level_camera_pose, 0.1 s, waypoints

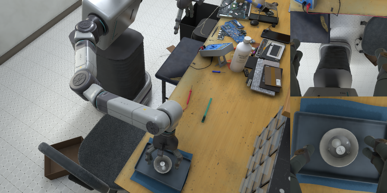R 8 812 281, -11 91 -39, -96 0 28, 87, tips 0 -53 145, 12 52 147, -12 51 147. L 135 588 873, 0 100 0, -52 0 -86, 126, tips 0 75 145, 12 -74 147, -12 -74 147. Camera 1609, -6 80 60, 100 8 0
R502703320489591461404500528087t500500500i500500500m500500500 L534647468500600500448500414126t500500500i500500500m500500500

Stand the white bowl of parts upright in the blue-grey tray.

R502695323489591461404500528088i500501500
